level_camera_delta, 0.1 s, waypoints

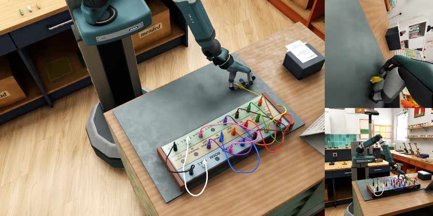R 253 1138 892, 12 85 -52, 98 0 22, 19, tips 17 23 106, 17 71 107, 7 43 75. Base. Camera 1147, -6 81 58, 100 7 0

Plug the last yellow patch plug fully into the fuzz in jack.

R520501524510503502501t500500500i500500500m500500500 B500500500
